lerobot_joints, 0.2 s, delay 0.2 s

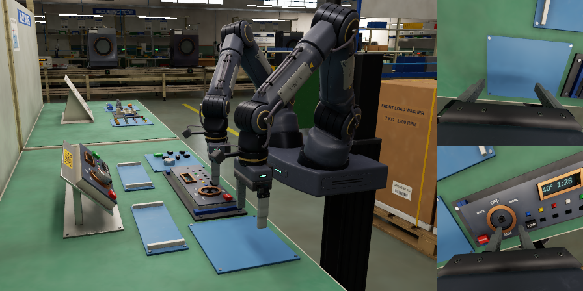R joints -41 58 -1 88 -19 49 68, 418 106 893, 0 1 -100, -24 -97 -1, 35. L joints 26 29 -3 94 -22 50 -15, 439 435 920, 0 0 -100, 1 -100 0, 110. Torso joints 538. Base. Camera 795 1245 1302, -31 -92 -24, -95 32 1
{"right_j1.pos": -40.6, "right_j2.pos": 57.9, "right_j3.pos": -1.3, "right_j4.pos": 87.8, "right_j5.pos": -18.7, "right_j6.pos": 48.5, "right_j7.pos": 67.7, "right_grip.pos": 32, "left_j1.pos": 26.0, "left_j2.pos": 28.5, "left_j3.pos": -2.5, "left_j4.pos": 93.5, "left_j5.pos": -21.6, "left_j6.pos": 50.0, "left_j7.pos": -14.8, "left_grip.pos": 100, "t1.pos": 538.1, "forward.pos": 0.0, "left.pos": 0.0, "turn_left.pos": 0.0}

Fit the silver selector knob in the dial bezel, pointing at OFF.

{"right_j1.pos": -33.8, "right_j2.pos": 48.6, "right_j3.pos": -9.7, "right_j4.pos": 99.9, "right_j5.pos": -16.2, "right_j6.pos": 42.0, "right_j7.pos": 75.0, "right_grip.pos": 48, "left_j1.pos": 26.0, "left_j2.pos": 28.6, "left_j3.pos": -2.5, "left_j4.pos": 93.5, "left_j5.pos": -21.6, "left_j6.pos": 50.0, "left_j7.pos": -14.9, "left_grip.pos": 100, "t1.pos": 538.1, "forward.pos": -0.2, "left.pos": -0.2, "turn_left.pos": 0.0}
